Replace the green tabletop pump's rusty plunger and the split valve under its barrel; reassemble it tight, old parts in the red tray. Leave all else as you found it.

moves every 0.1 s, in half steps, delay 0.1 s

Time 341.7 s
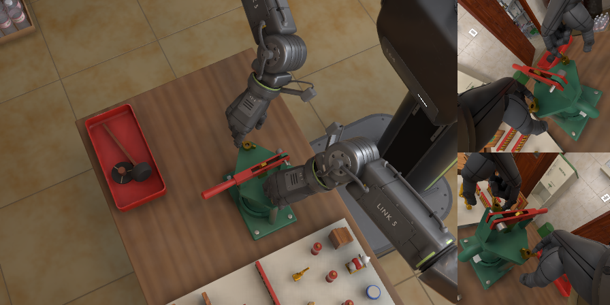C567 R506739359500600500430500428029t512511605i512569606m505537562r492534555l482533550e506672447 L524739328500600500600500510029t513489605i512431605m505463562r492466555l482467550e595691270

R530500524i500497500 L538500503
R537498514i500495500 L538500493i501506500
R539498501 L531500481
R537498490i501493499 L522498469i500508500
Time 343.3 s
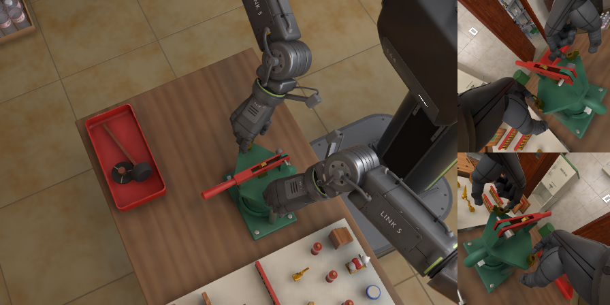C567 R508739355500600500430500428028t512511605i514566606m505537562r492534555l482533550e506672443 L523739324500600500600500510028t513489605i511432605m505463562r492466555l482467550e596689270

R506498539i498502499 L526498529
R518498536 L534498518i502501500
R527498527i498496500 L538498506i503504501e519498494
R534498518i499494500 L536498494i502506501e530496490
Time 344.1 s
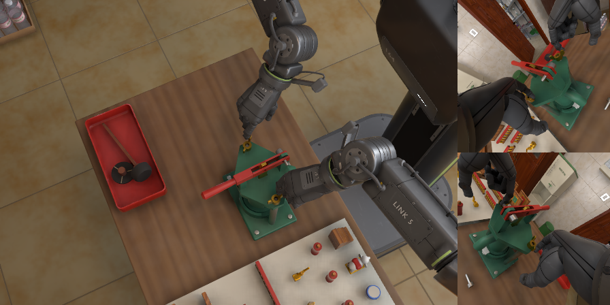C567 R512739363500600500430500429030t512511605i511571605m505537562r492534555l482533550e506672449 L530739327500600500600500510030t513489605i514429606m505463562r492466555l482467550e600688269

R512500464i502495500e499492457 L489500465
R500500463 L478500472i498502499
R486500468 L470500483i498499500
R476500475i501502501 L466500495i498497500
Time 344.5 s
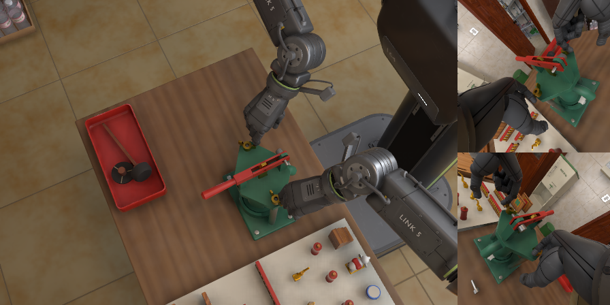C567 R515739358500600500430500429026t512511605i512563605m505537562r492534555l482533550e506671442 L530739322500600500600500509025t513489605i514439605m505463562r492466555l482467550e604689268

R469500485i501504501 L467500508i498495501
R465500497i500506501 L470500520i498493501
R466500510i500507500 L479500529i499492501
R470500520i499508500 L488500536i500491500
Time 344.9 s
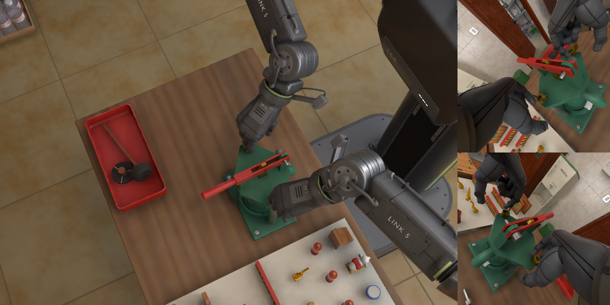C567 R511739354500600500430500428025t512511605i514562605m505537562r492534555l482533550e506672441 L525739322500600500600500510025t513489605i512438605m505463562r492466555l482467550e600689269

R478500531i499507500 L502500538
R489500539i498506500 L514500538
R502500541 L524498532e492492504
R514498538 L532498524i502500501e507490498
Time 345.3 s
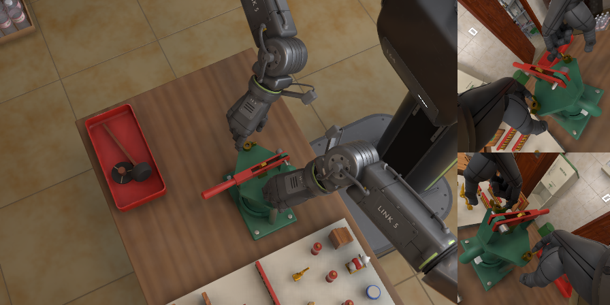C567 R507740358500600500430500428030t512511605i514571606m505537562r492534555l482533550e506673446 L524740326500600500599500510030t513489605i511429605m505463562r492466555l482467550e595689270

R526498529i498497499 L537498510i503503501e515498496
R533498519i499495500 L540500497i503506501e531500488
R538498506i499493500 L533500485i502509500e534506488
R538498495i500492500 L526500474i501510500
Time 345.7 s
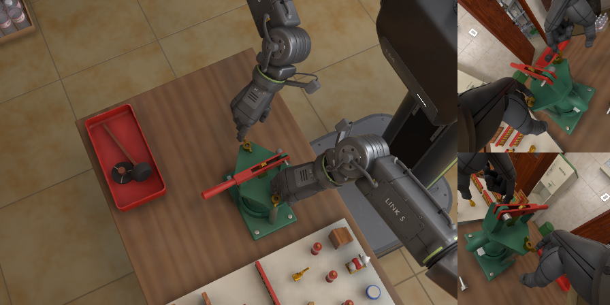C567 R509740363500600500430500428032t512511605i511574605m505537562r492534555l482533550e506673450 L528740329500600500600500510032t513489605i513424605m505463562r492466555l482467550e597688270

R535498483i501491500 L516498467i500511500
R527500473i502492500 L504500464i499509499
R516500465i502494500e499492457 L490500466
R503500462i502497500 L480500470
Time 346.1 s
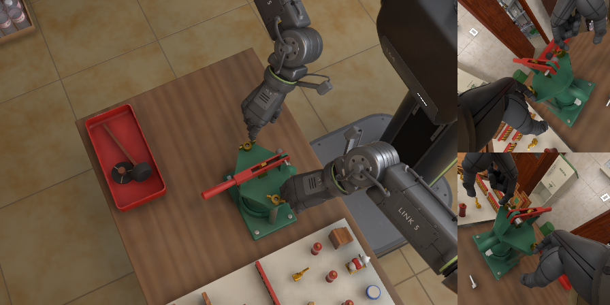C567 R515740361500600500430500429028t512511605i511567605m505537562r492534555l482533550e506672446 L531740325500600500600500509027t513489605i515435605m505463562r492466555l482467550e603689268

R488500466 L471500479i498499500
R477500473i501502500 L466500492i498497501
R470500483i501504501 L465500507i498495501
R465500494i501505501 L469500519i498493501
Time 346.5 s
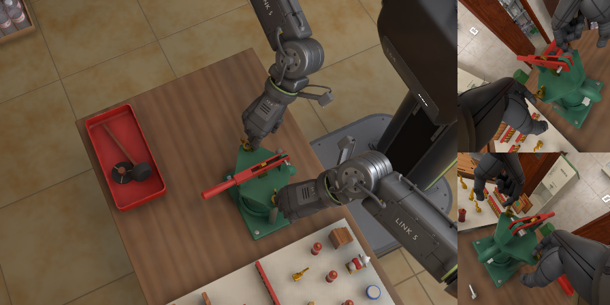C567 R514740356500600500430500429025t512511605i513561605m505537562r492534555l482533550e506671440 L527740321500600500600500510025t513489605i513439605m505463562r492466555l482467550e603690268

R465502507i500507501 L477500528i499492500
R469502519 L487500535i499491500
R477500528i499507500 L499500539i500493500e473490510
R487498538i498506500 L512498538
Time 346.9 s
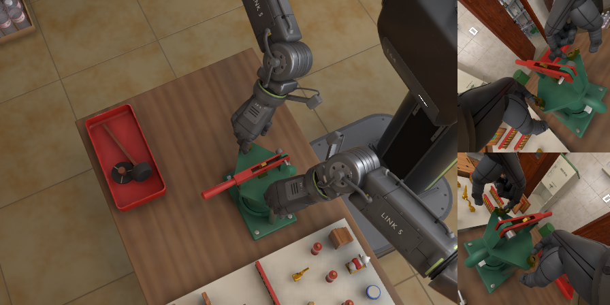C567 R508740355500600500430500428027t512511605i514565606m505537562r492534555l482533550e506673442 L523740324500600500599500510028t513489605i511433605m506463562r492466555l482467550e597689270

R500498540 L524498532i501498500
R513498539i498501499 L532498524
R524500532i498498499 L538498513i502503500
R532500521i499495500e504492508 L539498501i503506500
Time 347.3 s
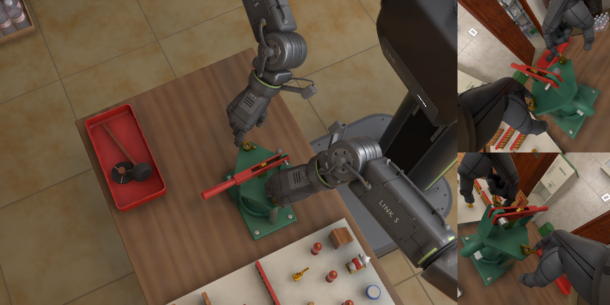C567 R507740361500600500430500428031t512511605i513574605m505537562r492534555l482533550e506673449 L525740328500600500599500510031t513489605i511426605m505463562r492466555l482467550e595688271

R537498510i499493500 L535498489i503508501
R540498497i500492500 L529500477i502510500
R535498486i501491500 L518500469i500510500
R527500473i502492500 L507500463i499509500
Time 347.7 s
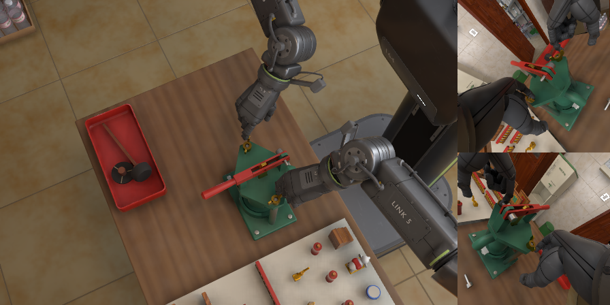C567 R512740363500600500430500429031t512511605i510572605m505537562r492534555l482533550e507672449 L530740328500600500600500510030t513489605i514428605m505463562r492466555l482467550e600689269

R518500471i502494500 L499500467
hold
Ri502499501 L498500489i498500500
Li498498500
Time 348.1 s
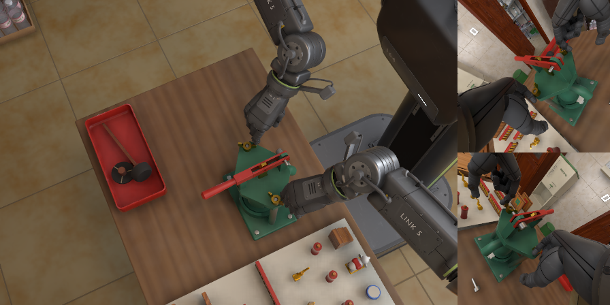C567 R516740359500600500430500429026t512511605i512564605m505537562r492534555l482533550e506672443 L531740323500600500600500509026t513489605i514438605m505463562r492466555l482467550e604690267

Ri501502501 Li498496500
Ri501503500 Li499495500
Ri500504500 Li499494500
Ri500505500 Li499493500
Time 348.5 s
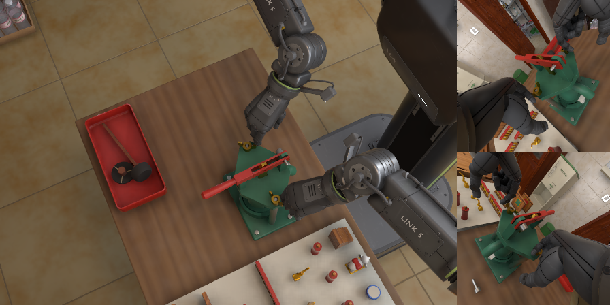C567 R516740359500600500430500428026t512511605i513563606m505537562r492534555l482533550e506672443 L531740322500600500600500510026t513489605i513438605m505463562r492466555l482467550e605690267

Ri500505500 Li499493500
R500500497i500506500 L496498499i500493500
R497500488 L486500495i500493500
R489500477i499506500 L477500491
